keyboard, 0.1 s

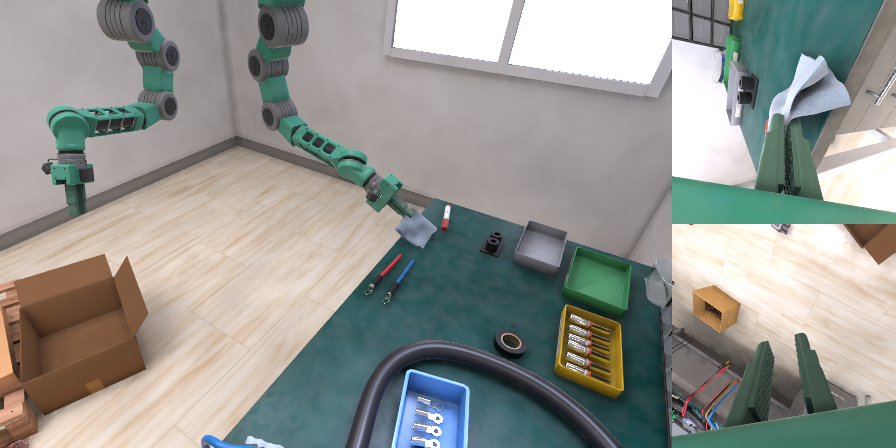R -694 606 883, 2 91 -42, -4 42 91, 24. L 244 625 934, 75 47 -48, -39 88 25, 3. Base. Camera 1439, 2 57 82, 100 -3 0

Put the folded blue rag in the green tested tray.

L> d6 r12 s4 i2 j4 x3
